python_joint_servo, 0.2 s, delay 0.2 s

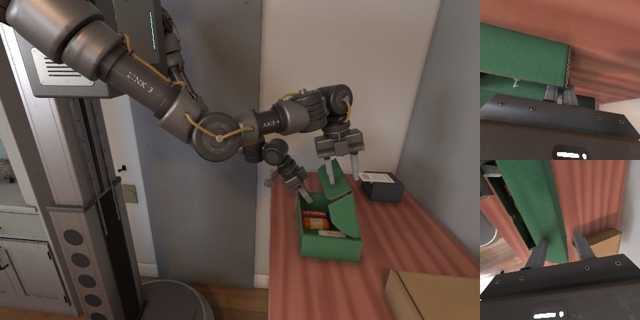R joints 43 -10 -25 63 -7 -94 -53, 669 -55 211, 27 -7 -96, 96 -7 27, 50. L joints 20 0 -32 70 11 -53 19, 621 99 50, 60 -5 -80, 8 100 0, 9. Torso joints 927. Base. Camera 441 -683 513, -8 92 -38, 100 8 0
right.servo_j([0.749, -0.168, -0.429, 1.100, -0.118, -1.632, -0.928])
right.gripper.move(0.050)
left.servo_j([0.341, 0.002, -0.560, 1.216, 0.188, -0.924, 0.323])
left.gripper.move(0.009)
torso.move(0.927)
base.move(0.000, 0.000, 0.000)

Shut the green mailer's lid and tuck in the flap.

right.servo_j([0.753, -0.174, -0.420, 1.077, -0.120, -1.632, -0.933])
right.gripper.move(0.031)
left.servo_j([0.341, 0.003, -0.556, 1.217, 0.179, -0.923, 0.321])
left.gripper.move(0.006)
